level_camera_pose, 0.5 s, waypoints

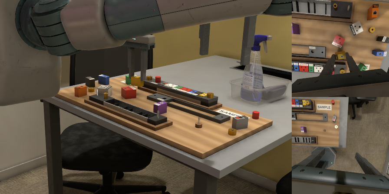R 204 207 1016, 0 100 0, 61 0 -79, 128. L -25 408 1539, 0 100 0, -84 0 54, 44. Camera 497, 1 30 95, 100 -2 0
R551552504500600500561500421128 L494602635500600500416500554044

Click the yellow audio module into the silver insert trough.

L500592597500600500484500599034
